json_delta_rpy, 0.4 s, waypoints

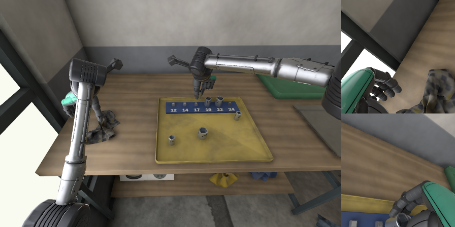R 657 -125 83, -1 1 -100, 89 -45 -1, 16, tips 15 30 124, 24 60 125, 5 61 125, -10 43 56, -22 42 51. L 508 265 114, 0 1 -100, -50 -87 -1, 60, tips 15 -9 124, 21 -84 126, 4 -85 125, -12 -85 122, -28 -87 109. Base. Head -1 39. Camera 128 0 488, 71 -1 -70, -1 -100 0

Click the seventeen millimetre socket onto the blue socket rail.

{"right": {"position": {"x": 5.0, "y": 2.4, "z": -2.4}, "rotation": {"roll": 0.0, "pitch": -0.5, "yaw": -0.2}, "grip": 0.02, "thumb": {"thumb_x": 2.7, "thumb_y": 24.2, "thumb_z": -9.0}, "index": {"index_x": -2.2, "index_y": -12.4, "index_z": -4.8}, "middle": {"middle_x": -0.1, "middle_y": -11.0, "middle_z": -4.7}, "ring": {"ring_x": -0.3, "ring_y": -0.6, "ring_z": 0.3}, "little": {"little_x": 0.5, "little_y": -0.4, "little_z": 0.4}}, "left": {"position": {"x": 0.1, "y": -1.0, "z": -0.3}, "rotation": {"roll": -0.3, "pitch": 0.3, "yaw": 0.3}, "thumb": {"thumb_x": 0.2, "thumb_y": 0.0, "thumb_z": 0.2}, "index": {"index_x": 0.1, "index_y": -0.3, "index_z": -0.1}, "middle": {"middle_x": -0.8, "middle_y": 0.8, "middle_z": 0.2}, "ring": {"ring_x": 0.3, "ring_y": -0.2, "ring_z": -0.5}, "little": {"little_x": 0.1, "little_y": -0.1, "little_z": 0.0}}, "base": {"forward": 0.3, "left": -0.1, "turn_left": 0.0}, "head": {"pan": 0.0, "tilt": -0.2}}
